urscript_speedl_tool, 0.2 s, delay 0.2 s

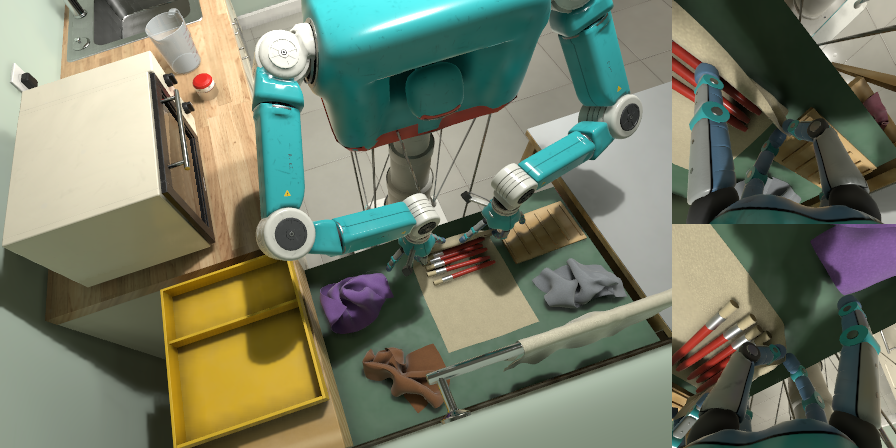R 72 967 407, 0 100 0, -44 0 90, 0, tips 0 -6 121, 75 0 122, 0 7 120, -80 0 120. L 276 968 464, 1 100 0, -27 0 96, 0, tips 0 7 122, 85 0 118, 0 -5 121, -76 0 122. Base. Camera 1773, -12 88 46, 99 14 0

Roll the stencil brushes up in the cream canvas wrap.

speedl(in_tool([0.001, -0.005, 0.002, 0.00, 0.00, 0.00]), a=5) # right
rq_move(255) # right
set_thumb([0.000, 0.000, 0.000]) # right
set_index([0.000, 0.000, 0.000]) # right
set_middle([0.000, 0.000, 0.000]) # right
set_ring([0.000, 0.000, 0.000]) # right
speedl(in_tool([-0.002, -0.006, -0.002, 0.00, 0.00, 0.00]), a=5) # left
rq_move(254) # left
set_thumb([0.000, 0.000, 0.000]) # left
set_index([0.000, 0.000, 0.000]) # left
set_middle([0.000, 0.000, 0.000]) # left
set_ring([0.000, 0.000, 0.000]) # left
set_base([0.000, 0.000, 0.00])
